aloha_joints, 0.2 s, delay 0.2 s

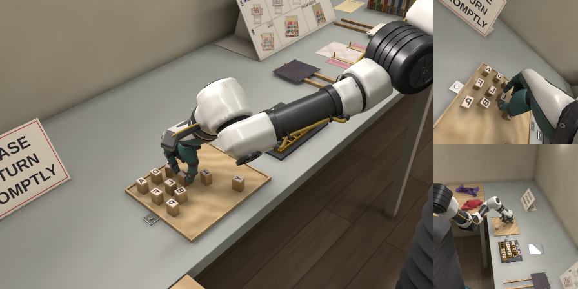R joints 29 4 52 -33 -69 77, 546 -364 36, 0 0 -100, 35 -94 0, 12, tips 15 28 125, 15 67 126, 6 43 74, -10 40 66, -21 39 60. Torso joints 456. Base. Camera 737 274 604, -31 -74 -60, -91 41 -3
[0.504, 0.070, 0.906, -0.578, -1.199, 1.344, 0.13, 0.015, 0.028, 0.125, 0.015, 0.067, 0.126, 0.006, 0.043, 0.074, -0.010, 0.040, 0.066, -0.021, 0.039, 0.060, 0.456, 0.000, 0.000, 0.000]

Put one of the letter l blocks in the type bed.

[0.502, 0.070, 0.902, -0.580, -1.195, 1.347, 0.00, 0.015, 0.036, 0.123, 0.016, 0.058, 0.124, 0.006, 0.043, 0.074, -0.010, 0.040, 0.066, -0.021, 0.039, 0.059, 0.456, 0.000, 0.000, 0.001]
